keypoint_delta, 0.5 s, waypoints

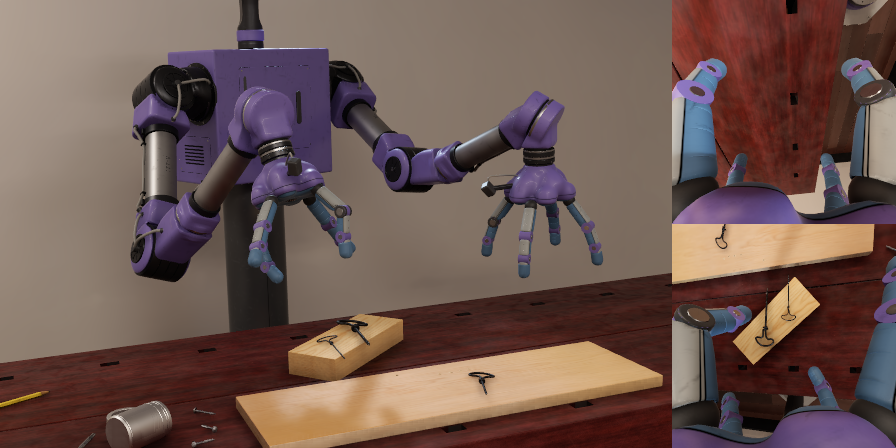R -55 325 1450, 27 92 -28, -81 37 45, 125, tips 0 -72 179, 146 0 157, 0 72 179, -140 0 163. L 393 376 1696, 4 100 8, -88 0 48, 195, tips 0 110 179, 109 -1 179, 0 -110 179, -110 0 179. Camera 490, -1 18 98, 100 3 0

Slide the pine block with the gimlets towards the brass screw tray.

done
